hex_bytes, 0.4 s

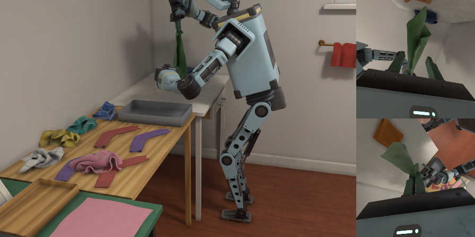R -2 289 2364, 8 91 -40, 58 -37 -72, 5. L -46 502 2196, 31 4 95, -95 0 31, 55. Base. Camera 1489, -1 36 93, 100 2 0

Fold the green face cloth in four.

8197FD7F57C8863714FBD7F98118378008008007EE800800800
